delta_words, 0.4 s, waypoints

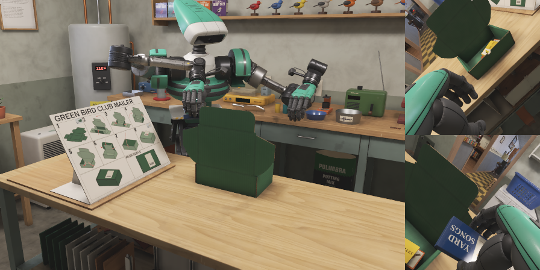R -9 290 1289, 5 95 -31, -20 -30 -93, 54, tips 15 12 125, 21 81 126, 4 81 125, -12 81 122, -28 78 109. L 373 323 1390, -5 100 -5, 68 6 73, 36, tips 15 -21 124, 21 -72 125, 4 -73 126, -12 -73 121, -28 -75 110. Base. Camera 522, 0 28 96, 100 0 0

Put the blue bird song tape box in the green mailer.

R right 95 down 122 near 66 tipaway 17 cw 4 tipleft 3 close 14t500509499i500496500m500496500r500499500l500500500 L right 0 tipaway 0 open 1t500500500m500500500r500500500l500500500 B500500500
